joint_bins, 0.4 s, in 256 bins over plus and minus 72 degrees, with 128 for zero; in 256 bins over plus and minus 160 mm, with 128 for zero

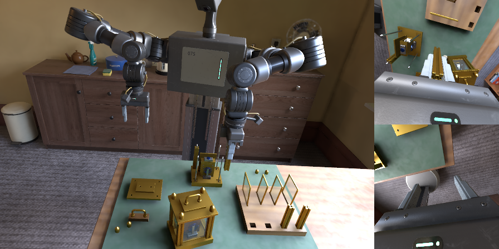R joints 117 36 -113 135 -70 11 -6, 399 -238 238, 0 0 -100, 20 -98 0, 80. L joints 113 19 -115 97 -71 19 88, 544 167 244, 0 1 -100, 98 21 0, 18. Torso joints 752. Base. Camera 1280 122 765, -86 -13 -50, -19 98 7

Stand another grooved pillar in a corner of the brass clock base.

128 128 128 128 128 128 128 186 133 111 134 138 133 131 157 0 128 128 128 128
